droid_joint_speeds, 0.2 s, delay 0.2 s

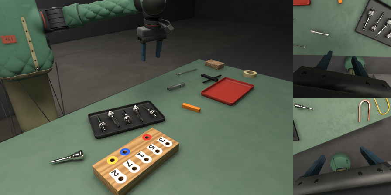R joints 108 47 -93 103 -76 97 -124, 762 -218 237, 0 0 -100, 0 -100 0, 110. L joints 107 53 -101 89 103 -100 31, 819 395 184, -13 3 -99, -9 -100 -2, 61. Torso joints 511. Camera 1486 -118 445, -71 52 -48, 60 80 -1

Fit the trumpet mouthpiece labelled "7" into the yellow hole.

[0.00, 0.00, 0.00, 0.00, 0.00, 0.00, 0.00, 0.00, -0.14, -0.40, -0.04, -0.30, 0.08, -0.07, -0.12, 0.67, 0.003]
